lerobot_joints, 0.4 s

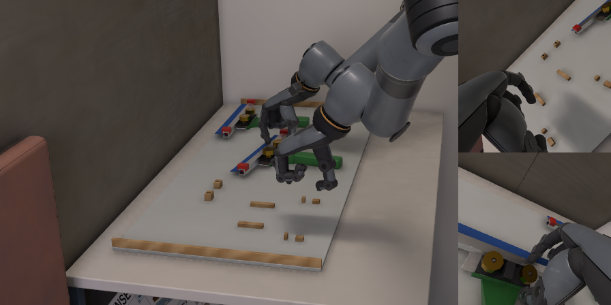R joints 73 68 -95 102 44 -57 97, 654 -264 45, 1 1 -100, 91 -41 0, 23, tips 17 19 124, 26 73 125, 6 43 71, -13 42 62. L joints 106 72 -126 134 36 -45 99, 513 119 101, -1 -1 -100, -98 18 1, 30, tips 18 -15 108, 27 -78 109, 6 -44 75, -13 -40 67. Torso joints 631. Camera 238 1329 650, 30 -88 -36, -95 -30 -5
{"right_j1.pos": 73.4, "right_j2.pos": 67.6, "right_j3.pos": -95.5, "right_j4.pos": 101.8, "right_j5.pos": 43.6, "right_j6.pos": -57.1, "right_j7.pos": 97.2, "right_grip.pos": 24, "right_thumb_x.pos": 16.8, "right_thumb_y.pos": 18.7, "right_thumb_z.pos": 123.5, "right_index_x.pos": 25.9, "right_index_y.pos": 73.1, "right_index_z.pos": 125.0, "right_middle_x.pos": 5.6, "right_middle_y.pos": 43.2, "right_middle_z.pos": 70.5, "right_ring_x.pos": -13.4, "right_ring_y.pos": 41.9, "right_ring_z.pos": 61.7, "left_j1.pos": 106.0, "left_j2.pos": 72.4, "left_j3.pos": -125.9, "left_j4.pos": 133.7, "left_j5.pos": 36.0, "left_j6.pos": -45.0, "left_j7.pos": 99.4, "left_grip.pos": 31, "left_thumb_x.pos": 17.7, "left_thumb_y.pos": -14.7, "left_thumb_z.pos": 108.0, "left_index_x.pos": 26.9, "left_index_y.pos": -78.4, "left_index_z.pos": 109.1, "left_middle_x.pos": 5.6, "left_middle_y.pos": -43.7, "left_middle_z.pos": 74.5, "left_ring_x.pos": -13.1, "left_ring_y.pos": -40.3, "left_ring_z.pos": 66.6, "t1.pos": 630.9}

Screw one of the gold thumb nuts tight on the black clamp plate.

{"right_j1.pos": 74.0, "right_j2.pos": 68.3, "right_j3.pos": -95.0, "right_j4.pos": 102.5, "right_j5.pos": 44.5, "right_j6.pos": -57.8, "right_j7.pos": 96.5, "right_grip.pos": 25, "right_thumb_x.pos": 16.9, "right_thumb_y.pos": 18.0, "right_thumb_z.pos": 123.5, "right_index_x.pos": 26.3, "right_index_y.pos": 73.3, "right_index_z.pos": 125.0, "right_middle_x.pos": 5.6, "right_middle_y.pos": 44.2, "right_middle_z.pos": 74.1, "right_ring_x.pos": -13.3, "right_ring_y.pos": 40.7, "right_ring_z.pos": 66.4, "left_j1.pos": 106.0, "left_j2.pos": 72.5, "left_j3.pos": -125.9, "left_j4.pos": 133.8, "left_j5.pos": 36.0, "left_j6.pos": -45.0, "left_j7.pos": 99.4, "left_grip.pos": 31, "left_thumb_x.pos": 17.7, "left_thumb_y.pos": -14.3, "left_thumb_z.pos": 108.0, "left_index_x.pos": 26.8, "left_index_y.pos": -78.6, "left_index_z.pos": 109.2, "left_middle_x.pos": 5.6, "left_middle_y.pos": -43.7, "left_middle_z.pos": 74.6, "left_ring_x.pos": -13.2, "left_ring_y.pos": -40.5, "left_ring_z.pos": 66.4, "t1.pos": 630.9}
